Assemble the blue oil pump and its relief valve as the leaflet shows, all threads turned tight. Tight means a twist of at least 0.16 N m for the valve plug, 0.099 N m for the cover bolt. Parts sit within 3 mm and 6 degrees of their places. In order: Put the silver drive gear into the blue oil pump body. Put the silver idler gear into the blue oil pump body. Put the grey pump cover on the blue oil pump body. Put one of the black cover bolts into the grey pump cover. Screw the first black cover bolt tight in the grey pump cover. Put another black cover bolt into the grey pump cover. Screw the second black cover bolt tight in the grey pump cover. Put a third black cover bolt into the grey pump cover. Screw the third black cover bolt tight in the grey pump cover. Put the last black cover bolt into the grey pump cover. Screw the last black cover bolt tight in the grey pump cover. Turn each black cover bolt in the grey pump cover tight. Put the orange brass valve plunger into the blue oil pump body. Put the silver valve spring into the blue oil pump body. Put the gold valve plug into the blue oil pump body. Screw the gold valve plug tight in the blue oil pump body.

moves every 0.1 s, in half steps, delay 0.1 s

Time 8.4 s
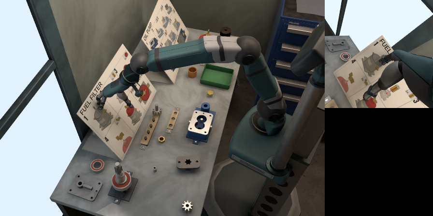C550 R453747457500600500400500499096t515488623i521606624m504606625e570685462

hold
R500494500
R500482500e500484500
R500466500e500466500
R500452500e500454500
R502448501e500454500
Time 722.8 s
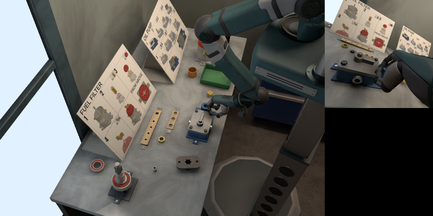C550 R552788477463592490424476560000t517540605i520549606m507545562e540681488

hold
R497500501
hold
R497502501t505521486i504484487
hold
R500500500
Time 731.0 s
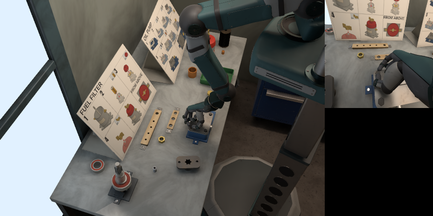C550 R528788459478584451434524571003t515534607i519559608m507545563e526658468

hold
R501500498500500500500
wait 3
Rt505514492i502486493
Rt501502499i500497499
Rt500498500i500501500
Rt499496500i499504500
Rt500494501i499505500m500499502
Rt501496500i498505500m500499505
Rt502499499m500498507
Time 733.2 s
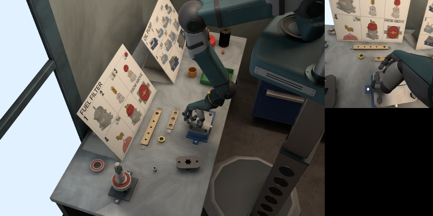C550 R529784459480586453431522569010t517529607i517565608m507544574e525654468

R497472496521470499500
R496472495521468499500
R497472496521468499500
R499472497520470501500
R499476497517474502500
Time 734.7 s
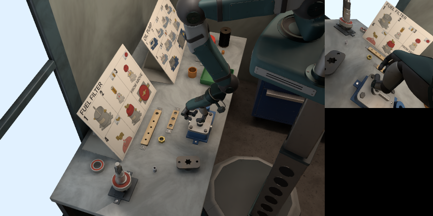C550 R531776458497599486402500520006t517532606i518562607m506544573e524645464

R514510494521470504500m500500501
R513508493521470504500
R513510493520470506500
R514510494521470507500
R515510492521470507500
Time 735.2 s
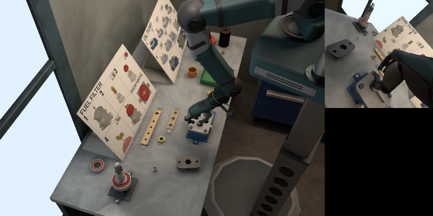C550 R534779457494600503400494493007t517531607i518563608m506544574e524650460

R515510492521470504500
R514510494521470504500
R514510494521470507500
R514510494521470507500
R514510494521470507500
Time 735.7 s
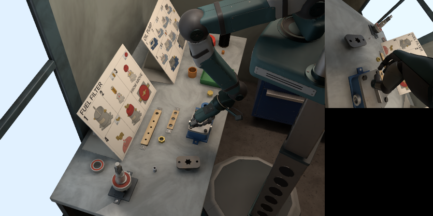C550 R538781456486597519407493465007t517531607i518563608m506544574e526655456

R516510495521472507500
R516510495521472507500
R514512494521472507500
R514512494521470507500
R516510495521472507500
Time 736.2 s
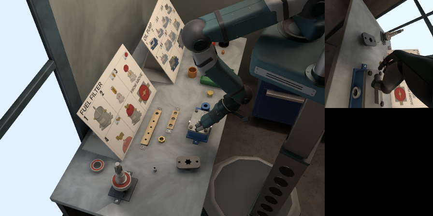C550 R541784456473591532419497441007t517531607i518563608m506544574e528662452

R513510496519476507500
R508516497512484504500
R504522497
R503516499
hold
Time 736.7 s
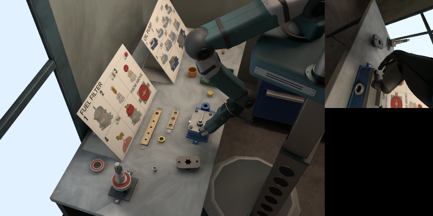C550 R543788455466587537427501432007t517531607i518563608m506544574e530667450

hold
hold
R497502501
R497504501
hold
hold
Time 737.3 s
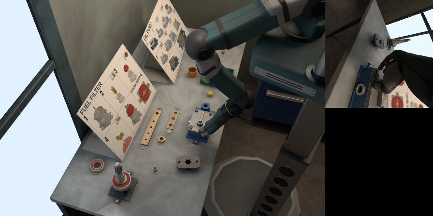C550 R543788455466587537427500432007t517531607i518563608m506544574e530667450

hold
Rt500505500i500494500
hold
Ri501494500
Rt500498499i500499499
Rt501506496i502491495m500500498
Rt502515491i503485490m500500497
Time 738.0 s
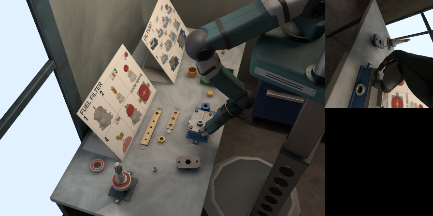C550 R543788455466587537427500432003t517533607i518559609m506543574e530667450

Rt503520488i505480486m500500497
Rm500500497
Rt502520488i504479485m500500497
Rm500500497
Rm500500497
hold
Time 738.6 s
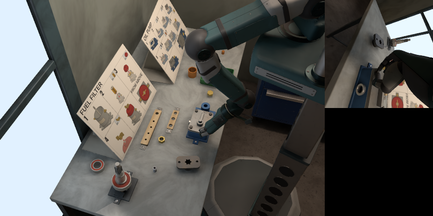C550 R543788455466587537427500432001t517535606i518559609m507544567e530667450

Rm500500497
R499502502496506498500
R499502502488514492500i505478484m500500497
R499502502484522487500
R498502504481528485500
R498502504478530486500m500501499
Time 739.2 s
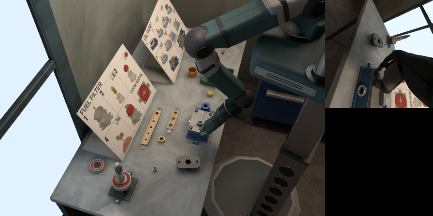C550 R543788455473590533421500438002t517535606i518559609m507544564e529665451

R498502504478532486500
R498504504479532489500
R501504503479532489500
R501504503478532491500
R501504503477534493500
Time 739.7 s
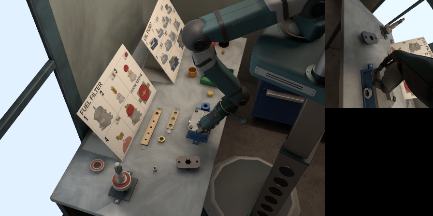C550 R543788455491598520408499462002t517535606i518559609m507545563e527661454

R501504503479534493500
R500504504478534495500
R500504504479532496500
R502504505483528498500
R503504504488520498500
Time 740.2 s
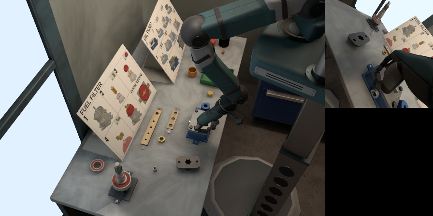C550 R543789455500600501400500492002t516534606i518559609m507545563e527660458

hold
hold
hold
R500500500500500500500
hold
hold
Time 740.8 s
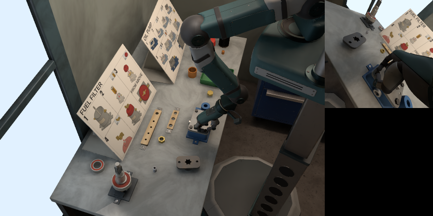C550 R543789455500600497400500498002t515534606i518559609m507545563e527660458

hold
Rt504513493i503486491
Rt501502499i501497499
Rt500498500i500502500
Rt500496500i500504500
Ri500504500
Rt500498500i500504500m500500501
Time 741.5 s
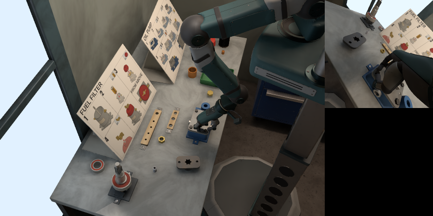C550 R543789455500600497400500498007t515531606i518562609m507545563e527660458

Rt501500500m500499505
Rt502500500i500501499m500500506
Rm500500506
Ri499499499m500500506
Rm500499505
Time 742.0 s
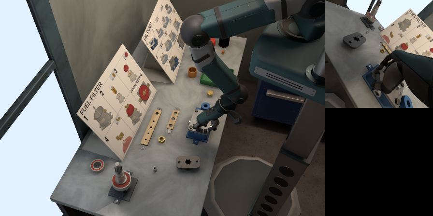C550 R543789455500600497400500498008t517531606i518564608m507544571e527660458

hold
R500492500
R502476501
R504462513501504503500
R515460541506510510500
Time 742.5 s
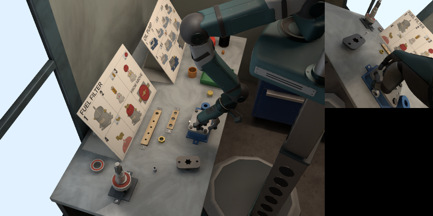C550 R543785455500600497400500498007t517531606i518563608m507543574e526658458

R524470567511516514500
R531492584516520517500
R532512586518522518500
R526526572517520515500
R518530548511514510500
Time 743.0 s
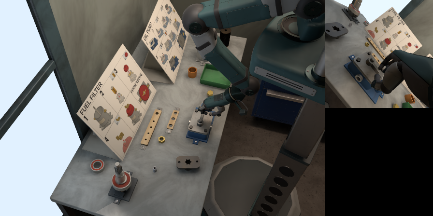C550 R550783474486599510402485514007t517531606i518563608m507543574e531666482

R509532525506508505500
R504526509
R501514503
hold
hold
